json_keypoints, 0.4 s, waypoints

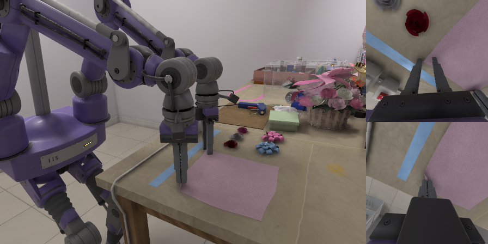R 527 -58 766, 0 0 -100, 91 43 0, 2. L 509 130 753, 2 -1 -100, 71 -71 2, 26. Camera 767 -434 1068, -49 80 -34, 86 51 -4
{"right": {"points": [527.9, -58.5, 886.3, 517.6, -62.7, 766.4, 537.1, -53.6, 766.3]}, "left": {"points": [506.7, 131.2, 872.8, 525.1, 113.2, 753.3, 492.4, 145.8, 752.3]}}

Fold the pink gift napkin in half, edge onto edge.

{"right": {"points": [527.5, -58.6, 885.3, 518.3, -62.4, 765.3, 536.4, -53.9, 765.3]}, "left": {"points": [507.5, 131.1, 870.0, 516.1, 122.6, 750.2, 502.0, 136.8, 749.9]}}
